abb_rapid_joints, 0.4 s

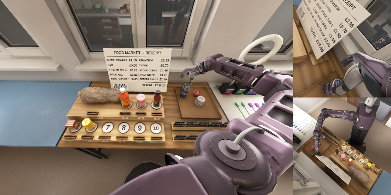R joints 69 93 -78 93 90 -44 3, 435 -498 217, 0 1 -100, 100 -5 0, 69, tips 13 -2 105, 20 80 105, 6 80 105, -8 33 55, -18 32 50. Torso joints 722. Base. Head -28 51. Camera 117 -39 638, 56 -29 -77, -47 -88 0
MoveAbsJ [69.0,93.5,-77.8,92.5,89.6,-44.2,2.7], vmax, fine, tool0;
g_MoveTo 69.1;
Set_thumb [12.8,-1.5,104.6];
Set_index [19.7,80.1,105.2];
Set_middle [5.6,80.2,105.3];
Set_ring [-8.0,33.4,55.3];
Set_little [-18.2,32.3,49.7];
Set_torso [722.3];
Set_base [0.0,0.0,0.0];
Set_head [-27.8,50.5];

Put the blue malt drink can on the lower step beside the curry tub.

MoveAbsJ [63.4,86.9,-81.5,73.6,104.0,-36.4,-16.3], vmax, fine, tool0;
g_MoveTo 68.9;
Set_thumb [12.9,-1.5,104.6];
Set_index [19.6,80.3,105.2];
Set_middle [5.5,80.3,105.3];
Set_ring [-8.0,33.3,55.3];
Set_little [-18.0,32.4,49.1];
Set_base [-0.1,-0.1,0.0];
